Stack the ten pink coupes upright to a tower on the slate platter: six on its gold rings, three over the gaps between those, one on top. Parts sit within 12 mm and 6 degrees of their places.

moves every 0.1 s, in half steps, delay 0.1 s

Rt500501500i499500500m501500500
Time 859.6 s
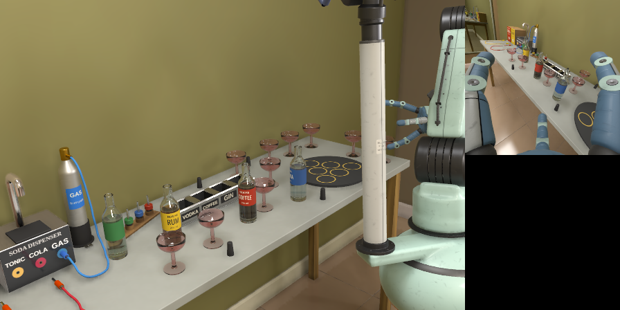C520 R616610612400507498500533594142t500418647i571541647m429541647e646534578

R498504501496498497500t500512500i490494500m510494500
R498508501492498493500
R495518503483496486500t500511500i491495500m509495500
R492528502472492479500t500507499i491495499m509495499
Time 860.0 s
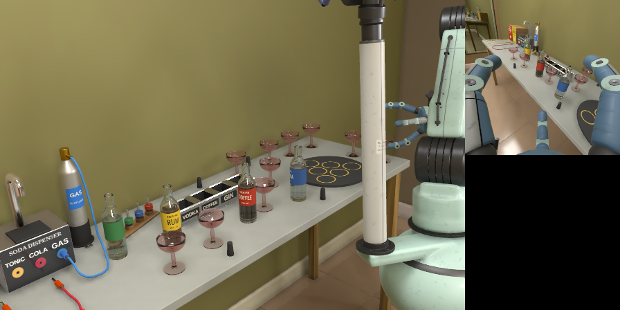C520 R615612612401511496500538593126t500429647i562535647m438535647e646533578

R494538506461492471500t500506500i491495500m509495500
R498542508458494466500t500505500
R501544511460496461500t500506500i496498500m504498500
R504544516462500460500t500497500i498499500m502499500
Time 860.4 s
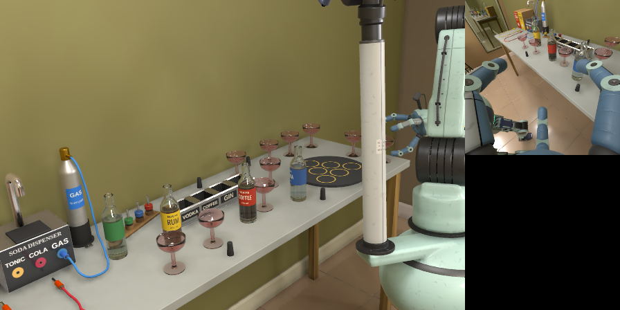C520 R615620613406530485507561579108t500436647i553531647m447531647e643534579

R509544520463504459500t500501501i492495500m508495500
R514544524467508457500t500502500i499499500m501500500
R519544530470512455500t500504500i498499500m502499500
R523542537472516454500t500504500i503502500m497502500
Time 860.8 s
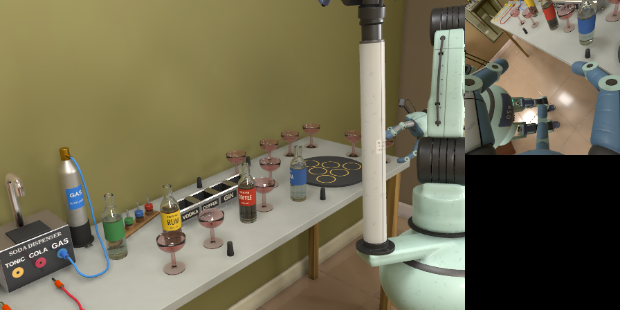C520 R617631617418553477531574559100t500438647i548528647m452528647e640534581

R524540544475518455500t500502500
R528538551478522453500
R532536558483526452500
R533532564487530452500
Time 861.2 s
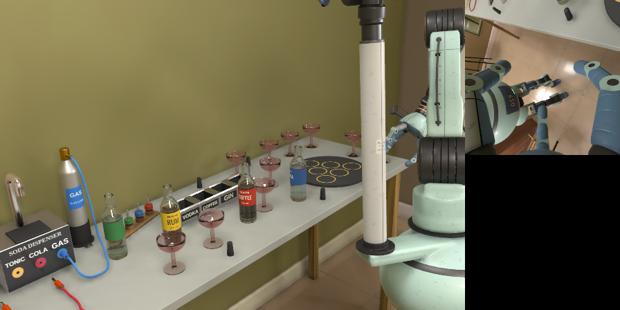C520 R624640627437574476563567539102t500441647i551529647m449530647e637535584

R534528573493534454500
R535524579496538456500
R537520587502540458500
R535514592506540462500
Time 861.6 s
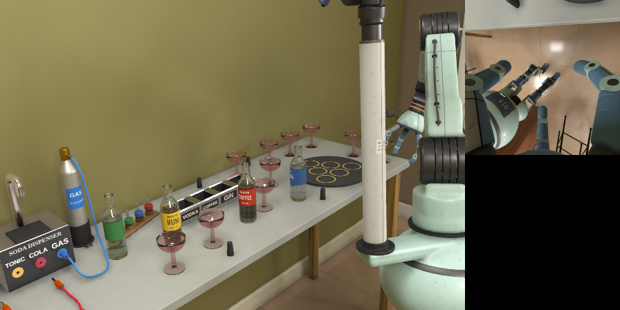C520 R632646644459590485589543516102t500441647i551530647m449530647e635538588

R532508594511542466500
R530502600515542469500
R526498600518542474500
R521496600521542477500
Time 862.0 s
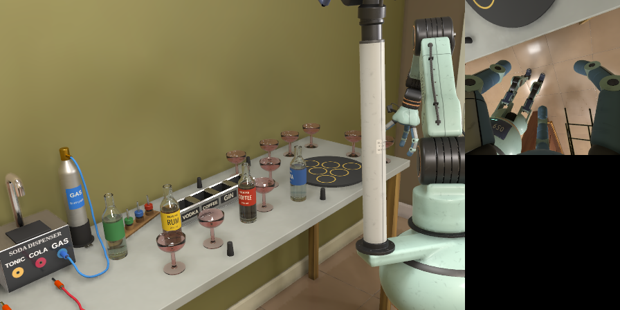C520 R640648668482598504597518486102t500441647i551530647m449530647e632543594

R519496599523540480500
R513494602525540484500
R511496602528540489500
R506496602530540492500
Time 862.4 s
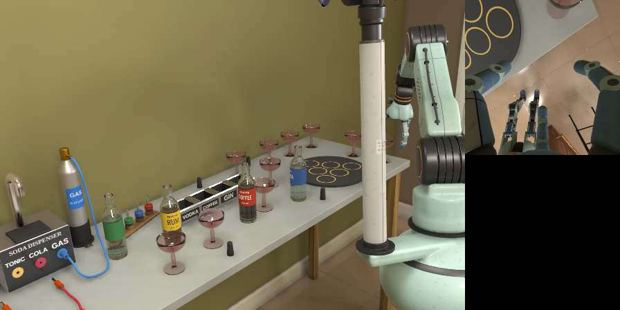C520 R644647688497597522592511463102t500441647i551530647m449530647e631547598

R501498596528538496500
R497502586528534501500
R497504564523526501500
R498504542517518502500
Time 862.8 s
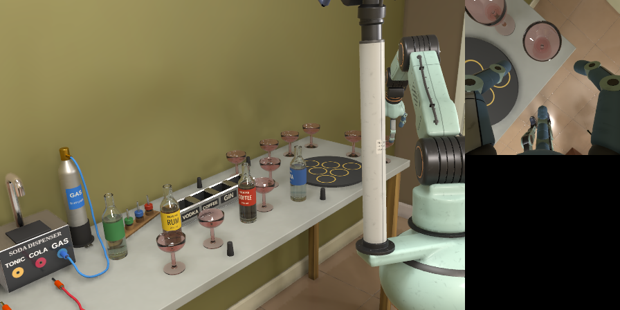C520 R644646710508591542579520442102t500441647i551530647m449530647e628556605

R498502522510510501500
hold
hold
hold
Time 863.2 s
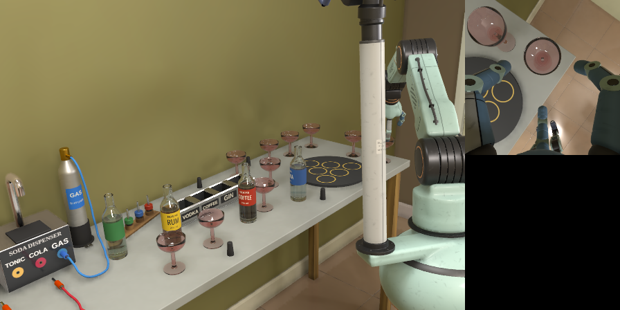C520 R644646713509589545576523439102t500441647i551530647m449530647e628557606

Rt500497500i503501500m507496501
hold
Rm507496500
Rm507496500
Rm507496500
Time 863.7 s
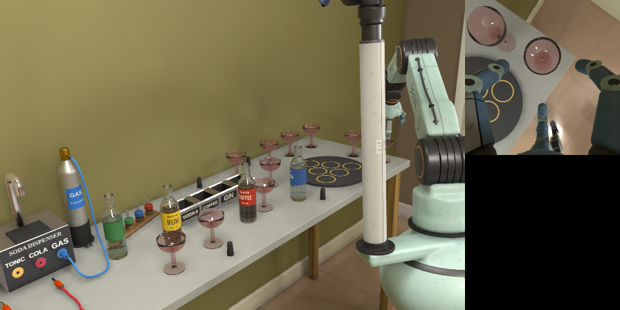C520 R644646713509589545576523439100t500438647i553530647m456526648e628557606

Rm507496500
Rm505497499
hold
Rm502499499
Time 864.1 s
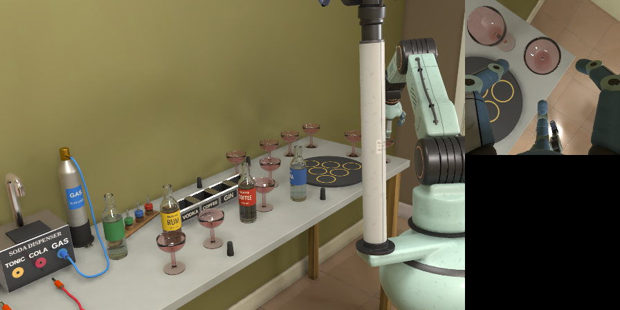C520 R644646713509589545576523439095t500438647i553530647m463522647e628557606

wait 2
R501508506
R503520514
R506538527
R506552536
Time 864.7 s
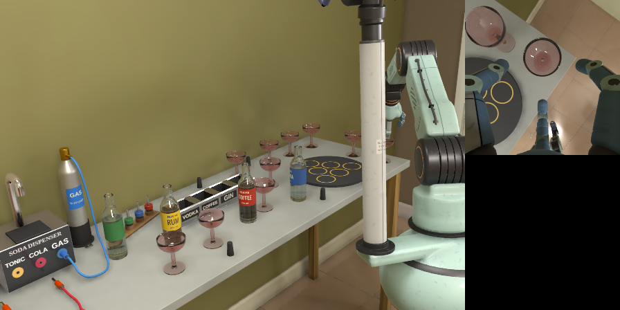C520 R644649715509589545576523439094t500438647i553530647m464521646e628562609

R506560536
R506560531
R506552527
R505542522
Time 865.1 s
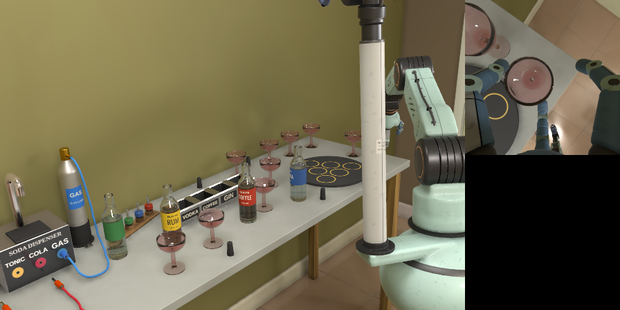C520 R646662722509589545576523439094t500438647i553530647m464521646e630576615

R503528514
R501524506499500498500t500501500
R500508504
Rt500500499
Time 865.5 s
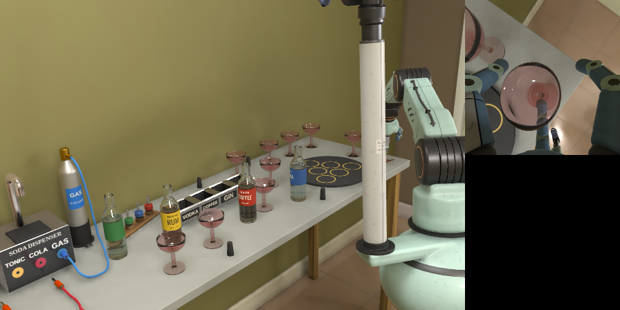C520 R646667725509589545576523439095t500437647i553530647m464521646e630581616

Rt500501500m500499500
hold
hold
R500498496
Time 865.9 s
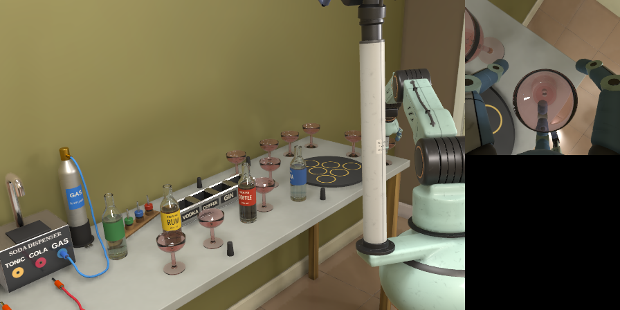C520 R646667725509589545576523439094t500438647i553530647m464521646e630582616

R499498489
R498498480
R498498476
R500498479
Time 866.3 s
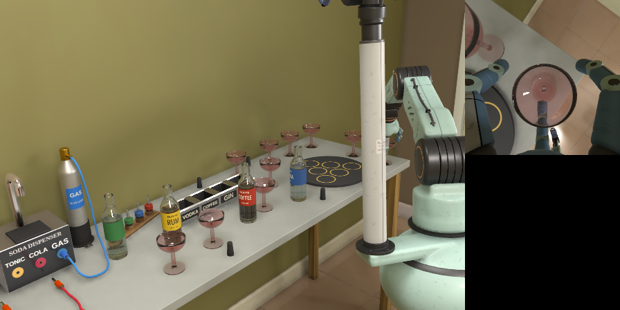C520 R646667722509589545576523439094t500438647i553530647m464521646e630576615

R499498487
hold
hold
R500500500
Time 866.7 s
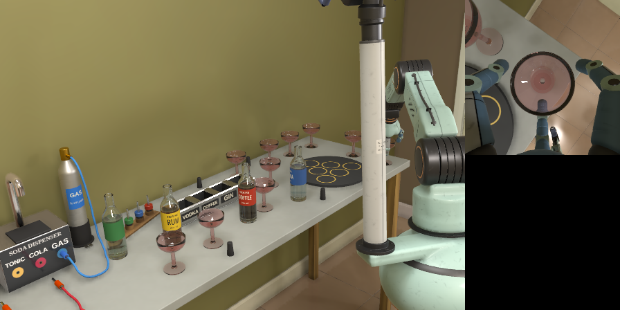C520 R646667720509589545576523439094t500438647i553530647m464521646e630574614

hold
Rt500512500i493496500m505498500
Ri492496501m504498501
Rt500512500m504498501
Rt500507500i492496500m504498501
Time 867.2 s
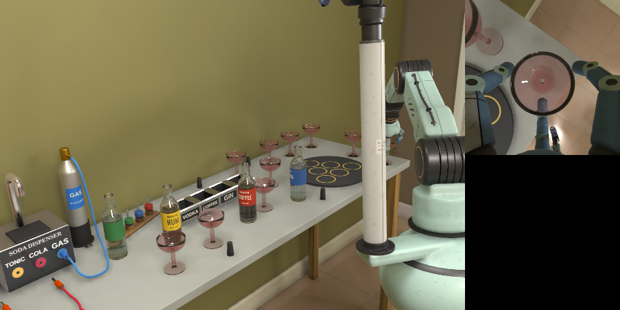C520 R646667720509589545576523439079t500449647i547527648m467519647e630574614

Ri493496500m505497500
Ri493496500m505497500
Ri493496499m505497499
Rt500502499i493495499m505497499
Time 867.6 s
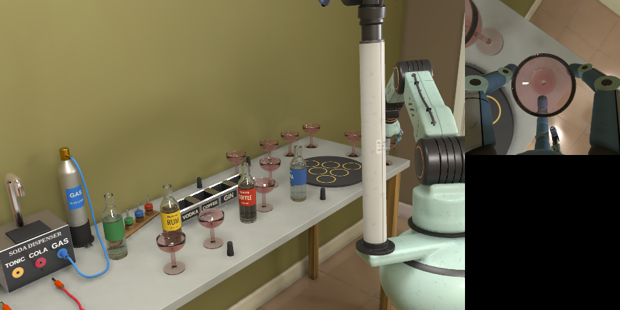C520 R646667720509589545576523439069t500452647i541525648m472516647e630574614

Rt500503499m505497499
Rt500504498m506497499
Rt500505499
Rt500506500m506498499
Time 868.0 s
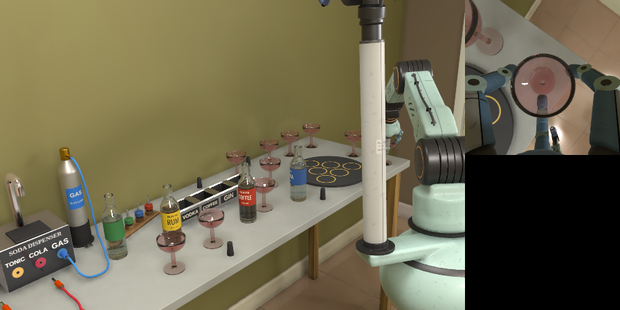C520 R646667720509589545576523439067t500453646i541524647m474515647e630574614

hold
R500498500
R500488500
R500472500
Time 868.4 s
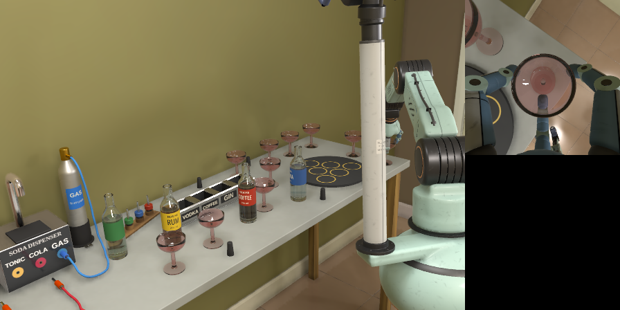C520 R646667720509589545576523439067t500454646i541524647m474516648e630574614

R493446499
R485428497500498500500
R478424498
R478438498500498500500
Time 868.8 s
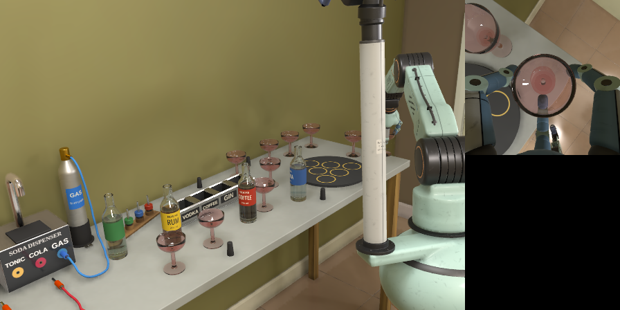C520 R644655719509589545577523440067t500454646i541524647m474516648e629568612

R486464499500498500500
hold
hold
hold
R491482500500498500500
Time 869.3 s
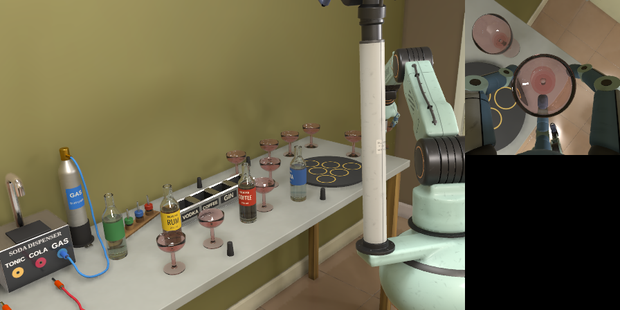C520 R641648719509589545577523441067t500454646i541524647m474516648e627564610

R478462501500496500500
R453444498500494500500
R429440496498490501500
R410458495497486499500
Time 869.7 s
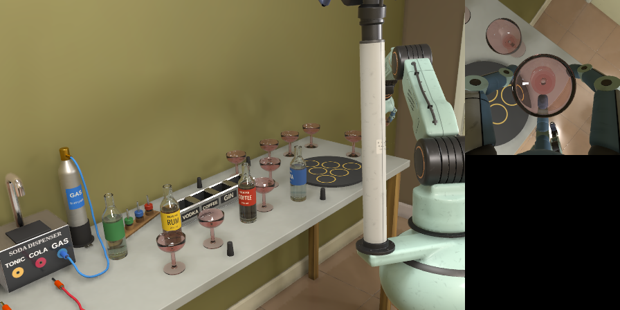C520 R634640719507589546579523443067t500454646i541524647m474516648e623559607

R398484493499482498500
R398514493500482500500
R399532492500482500500
R403546490498482501500
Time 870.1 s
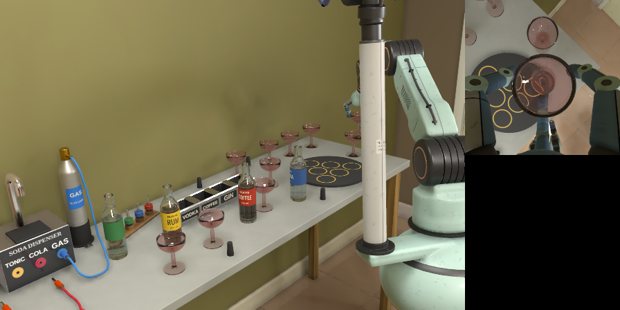C520 R616637718503589545585522452067t500454646i541524647m474516648e617558606

R406552491498484501500
R420552492500486500500
R434548493500488500500
R456536495500492500500
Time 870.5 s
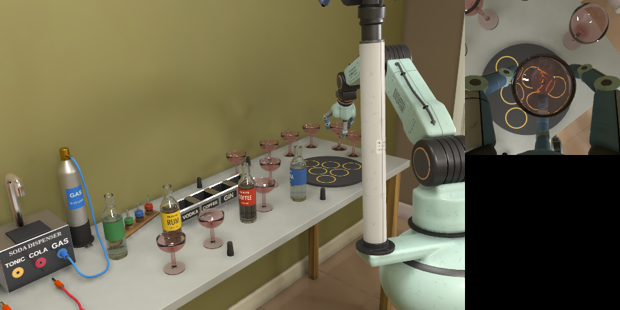C520 R596648716497589545590521462067t500454646i541524647m474516648e609562608

R476526497500496500500
R490512499
hold
hold
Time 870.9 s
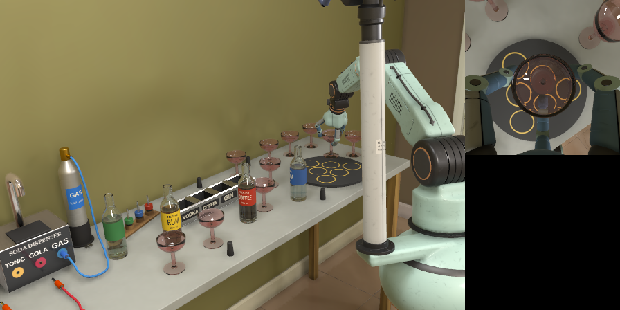C520 R589654715496589544592521466067t500454646i541524647m474516648e606564609

hold
R503508501
R503516501
R501528502
